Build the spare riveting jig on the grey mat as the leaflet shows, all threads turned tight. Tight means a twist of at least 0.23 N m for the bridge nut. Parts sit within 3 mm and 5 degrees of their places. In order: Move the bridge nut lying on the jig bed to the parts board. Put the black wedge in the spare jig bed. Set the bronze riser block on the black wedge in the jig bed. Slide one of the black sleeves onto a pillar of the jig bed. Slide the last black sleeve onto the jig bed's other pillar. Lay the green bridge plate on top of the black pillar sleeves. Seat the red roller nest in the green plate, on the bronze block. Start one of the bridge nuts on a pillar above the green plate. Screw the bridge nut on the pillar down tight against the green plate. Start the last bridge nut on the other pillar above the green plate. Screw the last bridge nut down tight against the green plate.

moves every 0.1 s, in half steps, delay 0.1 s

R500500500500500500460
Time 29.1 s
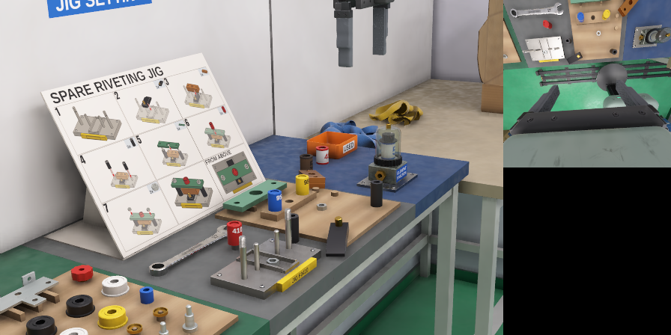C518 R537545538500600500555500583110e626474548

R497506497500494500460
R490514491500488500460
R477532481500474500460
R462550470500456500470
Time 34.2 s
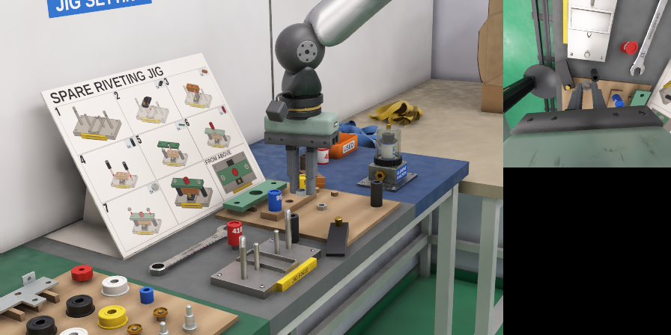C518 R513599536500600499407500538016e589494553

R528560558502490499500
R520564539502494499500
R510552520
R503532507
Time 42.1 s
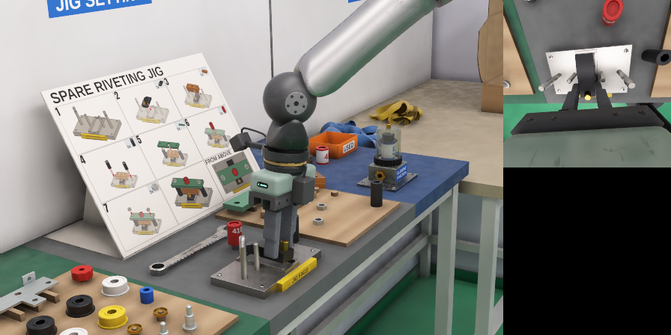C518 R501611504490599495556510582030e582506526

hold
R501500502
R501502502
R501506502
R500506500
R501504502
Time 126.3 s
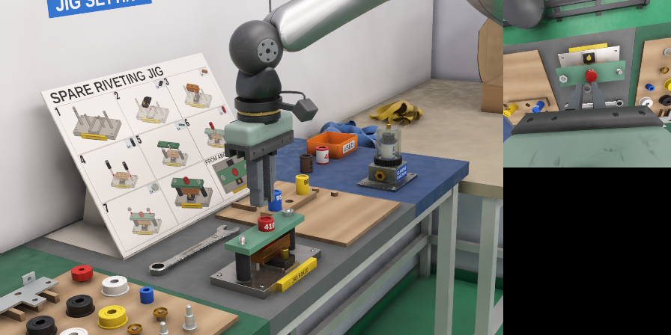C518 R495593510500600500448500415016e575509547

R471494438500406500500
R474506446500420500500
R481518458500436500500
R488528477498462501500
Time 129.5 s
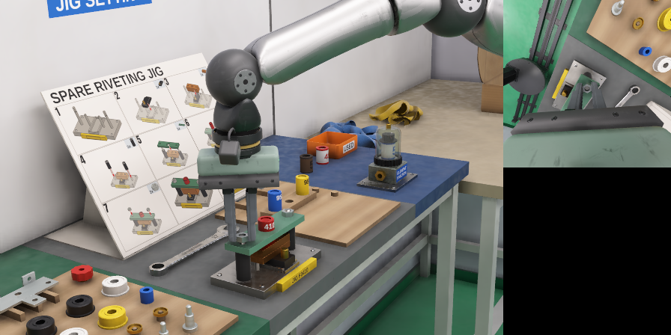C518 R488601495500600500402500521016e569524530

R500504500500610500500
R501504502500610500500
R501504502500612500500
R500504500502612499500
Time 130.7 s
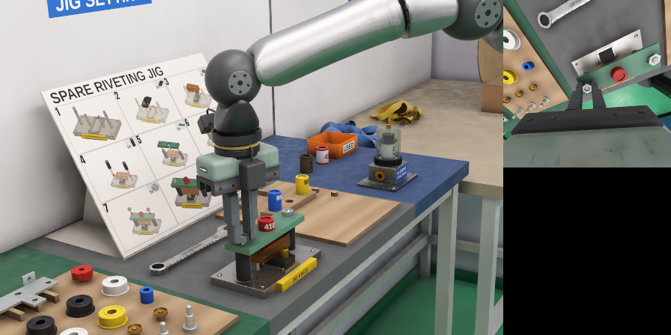C518 R488601495501600500587500550016e573524520

R500502500502612499500
R500502500500610500500
R500502500501602502500
R500502500500564500500
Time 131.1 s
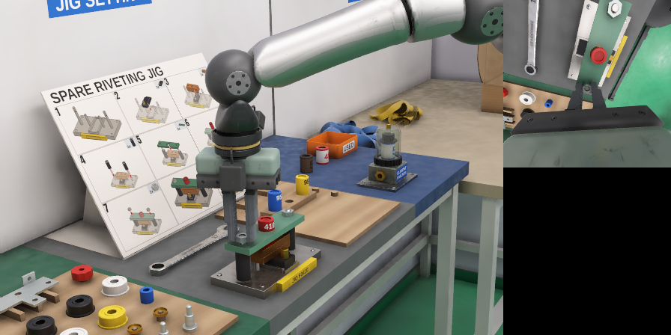C518 R488601495500600500592500461016e574525515

R500502500500522500500
hold
hold
R500502500500500500510
R500502500500500500509
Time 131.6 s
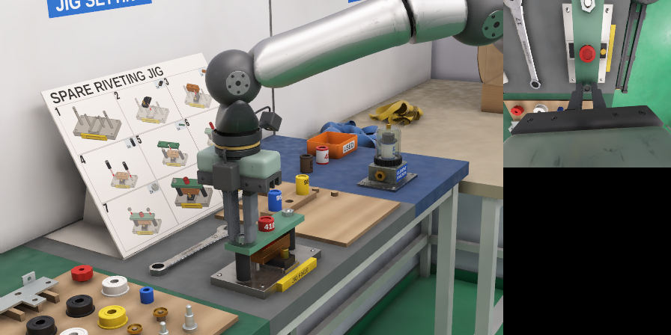C518 R488601495500600500588500452016e575525514

hold
hold
R500500500500474500500
R500500500500432500500
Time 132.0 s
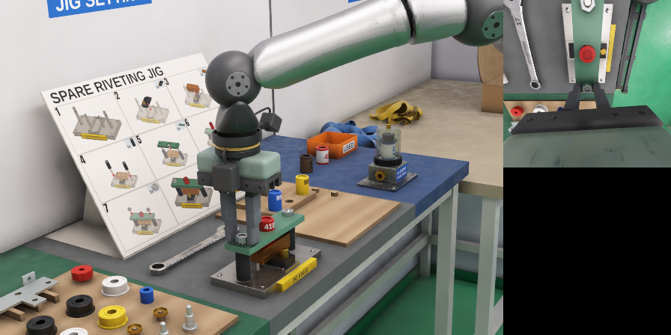C518 R488601495500600500587500452025e574525514

R500500500500404500500
R500500500500396500500
R500500500500394500500
R500500500500394500500
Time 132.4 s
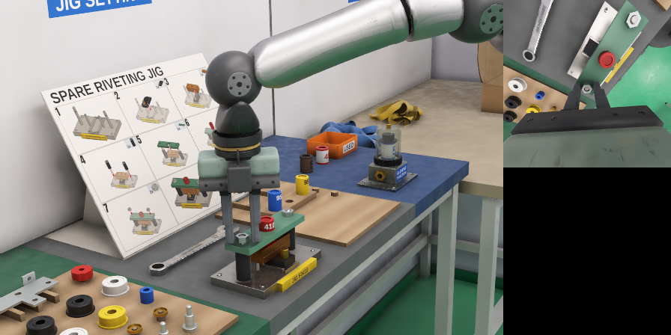C518 R488601495500600500597500523025e573524518

R500500500500394500500
R499500498500394500500
R500498500499396498500
R500498500499396498500
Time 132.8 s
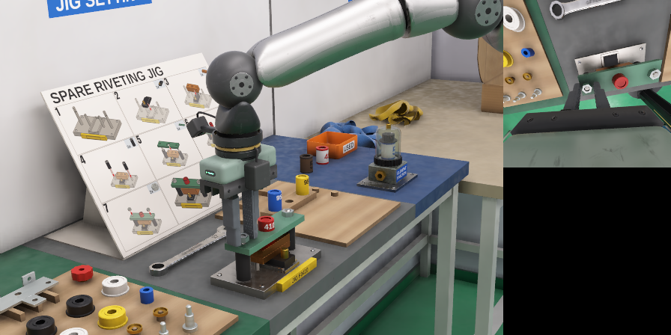C518 R488601495500600500559500581025e572523521

R500500500500394500500
R500500500500394500500
R500500500500394500500
R500500500500394500500
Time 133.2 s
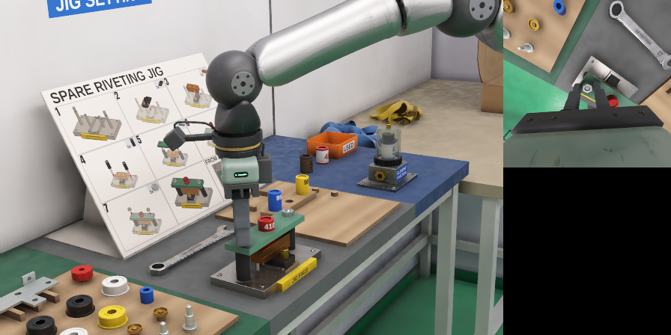C518 R488601495500600500482500598025e571523525

R500500500500396500500
R500500500499396498500
R500500500499394498500
R500500500500394500500
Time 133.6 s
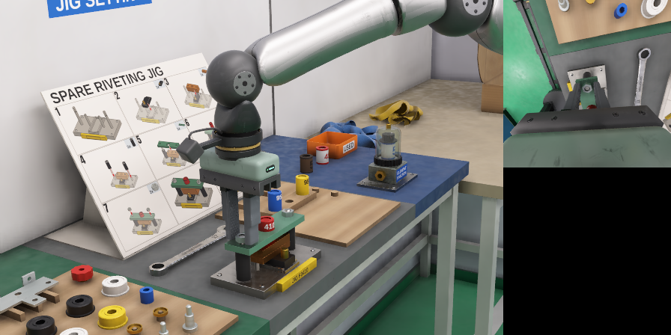C518 R488601495500600500417500556025e570523529

R500500500500396500500
R500502500500394500500
R500500500500394500500
R501500502500396500500
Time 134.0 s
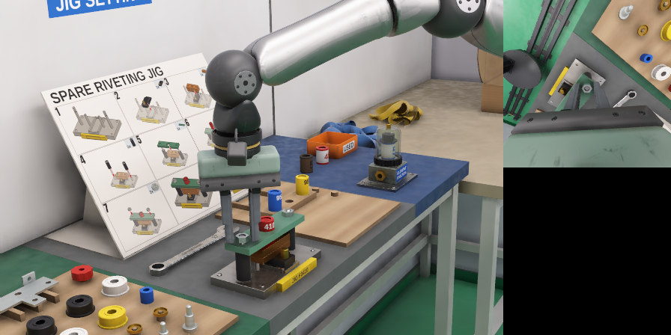C518 R488601495500600500402500478025e568524532

R501500502499396498500
R500500500499394498500
R500500500500394500500
R500500500500394500500
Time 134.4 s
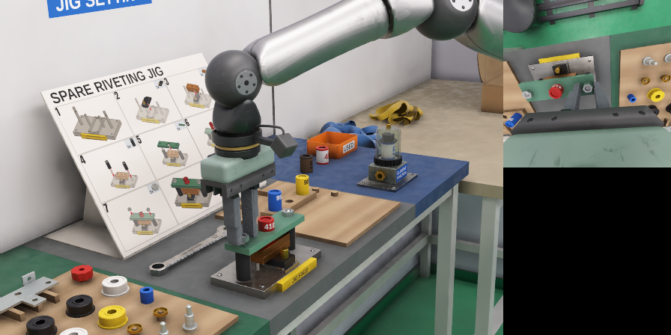C518 R488601495501600500448501415025e567526536

R500500500500418500500
R500500500500462500500
hold
R500500500
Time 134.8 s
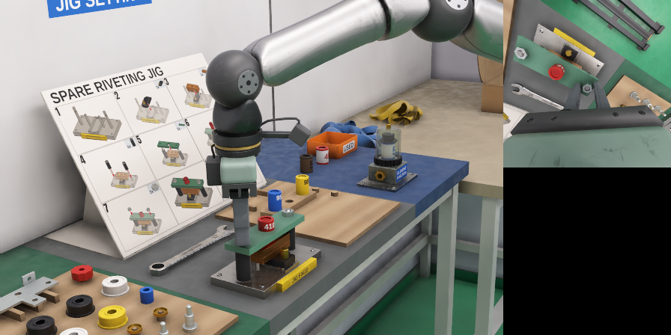C518 R488601495500600501503501400025e566526538

R500500500500500500475
hold
hold
hold
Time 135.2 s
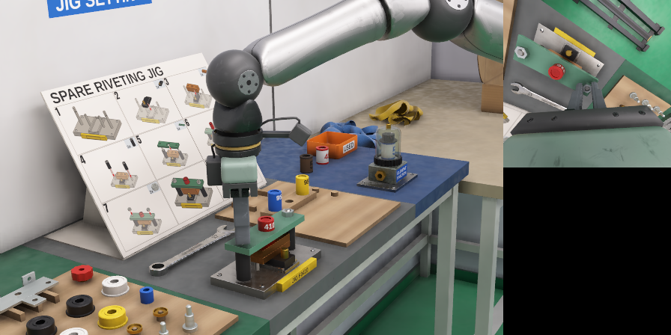C518 R488601495500600501503501400016e566526538

R500500500500526500500
R500500500500570500500
R500502500500600500500
R500502500500608500500
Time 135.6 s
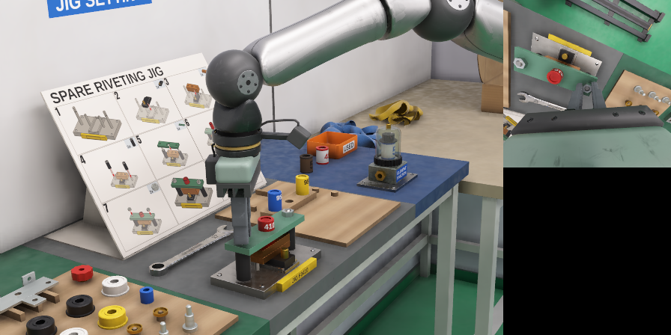C518 R488601495500600500468500405016e567526536

R500500500500610500500
R500500500500610500500
R500500500501610502500
R501500502501610502500
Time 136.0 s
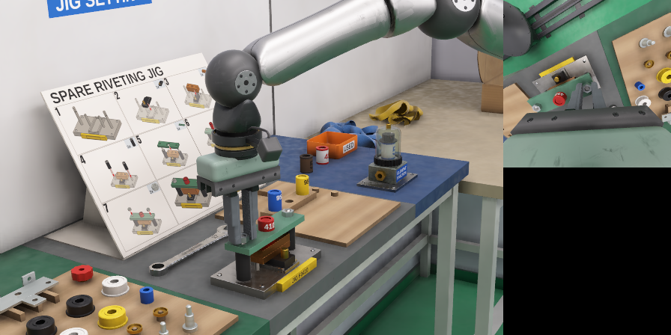C518 R488601495500600500408500460016e568524533

R501500502500610500500
R501500502500610500500
R501500502502610499500
R501500502502608499500
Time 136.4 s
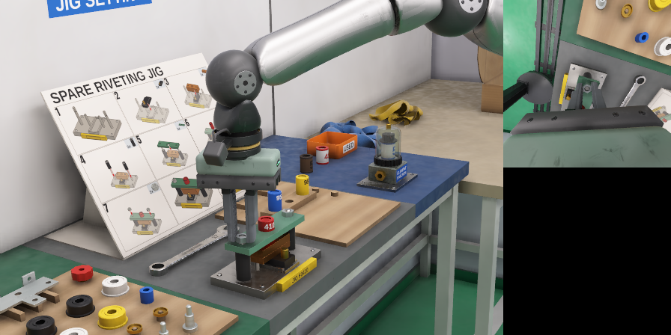C518 R488601495500600500405500532016e569523530

R501500502500610500500
R501500502500610500500
R501500502502610499500
R501500502502610499500e508500473
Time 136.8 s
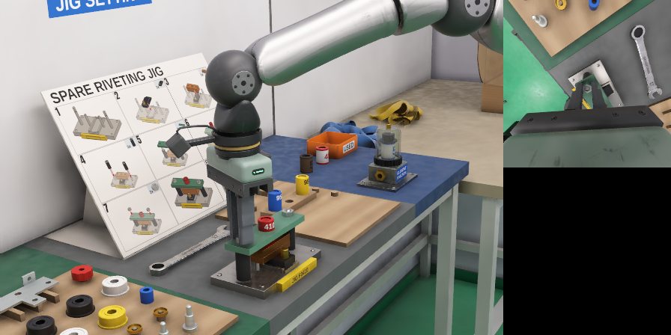C518 R488601495500600500460500592016e571523527

R501500502502608499500
R502500499502610499500
R502500499500610500500
R502500499500610500500
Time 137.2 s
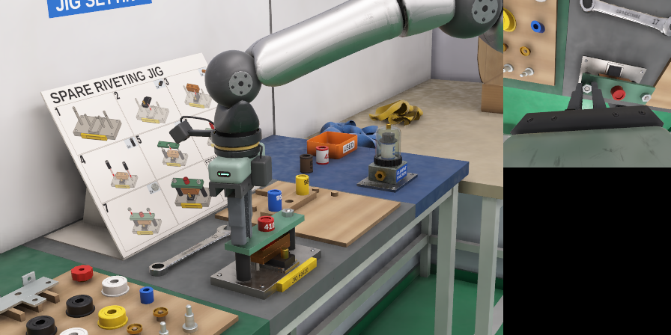C518 R488601495500600500541500591016e572523522

R500500500502608499500
R502500499502608499500
R502500499500610500500
R502500499500610500500
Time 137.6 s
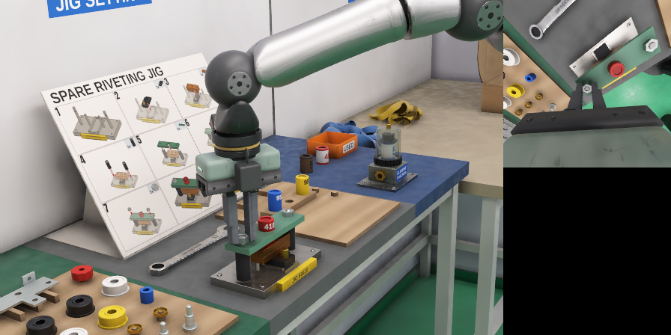C518 R488601495500600500595500531016e573524518

R500500500502610499500
R500500500502610499500
R500500500501584502500
R500500500501540502500
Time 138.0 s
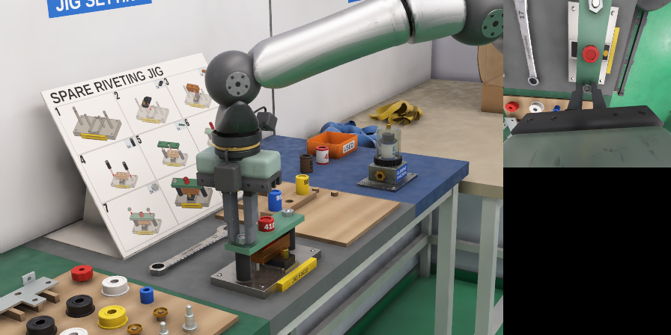C518 R488601495501600500582500443016e575525514

hold
hold
R500500500500500500510
R500500500500500500509
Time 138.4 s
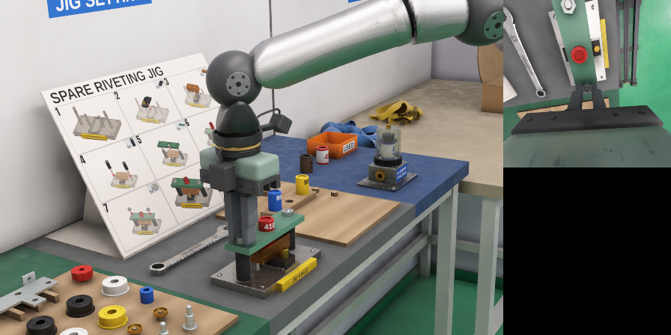C518 R488601495500600500576500435016e575525514

hold
hold
R500500500500492500500
R500500500500454500500
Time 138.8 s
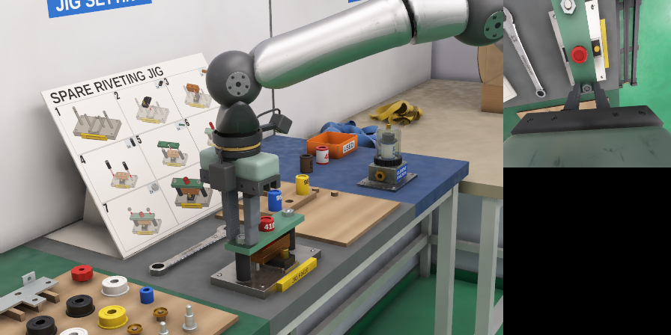C518 R488601495500600500577500436025e575525514

R500500500500416500500
R500500500500398500500
R500500500500394500500
R498500501500394500500
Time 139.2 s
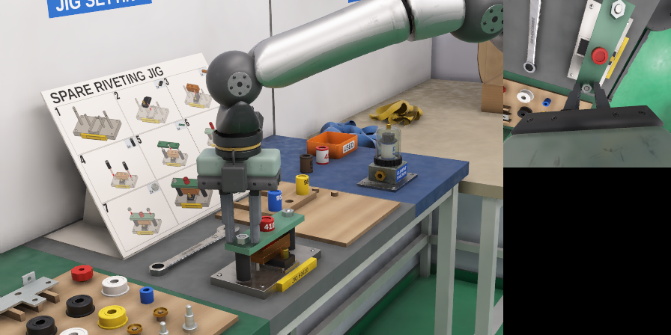C518 R488601495500600500600500503025e574523517

R500500500500396500500
R500500500500396500500
R500500500500394500500
R498500501499394498500
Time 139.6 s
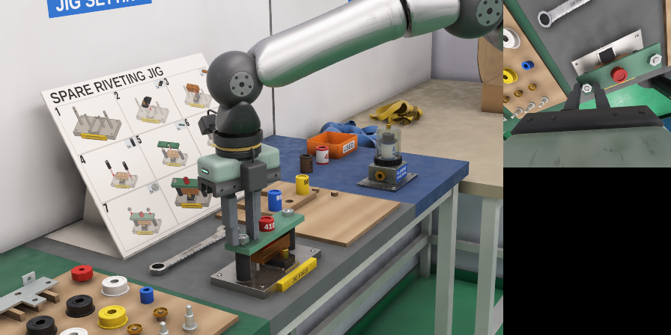C518 R488601495500600500567500574025e573523521

R500500500499394498500
R500500500500394500500
R502500499500396500500
R502500499500396500500
